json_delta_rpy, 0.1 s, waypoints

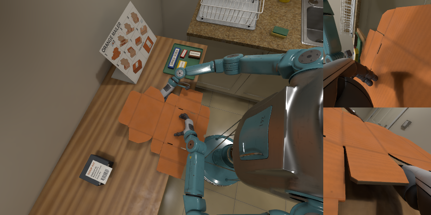R 583 -147 864, 17 26 -95, 53 79 31, 30, tips 56 104 74, 27 143 97, 4 153 102. L 431 -4 920, 61 -5 -79, 3 100 -4, 95, tips 12 10 123, 21 -101 125, 4 -100 125. Base. Camera 399 228 1762, 18 -34 -92, -94 -32 -7

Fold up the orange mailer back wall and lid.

{"right": {"position": {"x": 0.9, "y": -0.3, "z": 0.1}, "rotation": {"roll": -0.1, "pitch": 0.3, "yaw": 0.0}, "thumb": {"thumb_x": 1.0, "thumb_y": 0.0, "thumb_z": 0.0}, "index": {"index_x": 0.1, "index_y": 0.1, "index_z": -0.1}, "middle": {"middle_x": 0.0, "middle_y": -0.7, "middle_z": 0.7}}, "left": {"position": {"x": 1.3, "y": 2.5, "z": -14.0}, "rotation": {"roll": 0.1, "pitch": -0.2, "yaw": 0.0}, "grip": 0.84, "thumb": {"thumb_x": 3.0, "thumb_y": -2.9, "thumb_z": 1.0}, "index": {"index_x": 0.8, "index_y": 0.1, "index_z": 0.1}, "middle": {"middle_x": 0.1, "middle_y": -0.3, "middle_z": 0.0}}, "base": {"forward": -0.1, "left": 0.0, "turn_left": 0.0}}
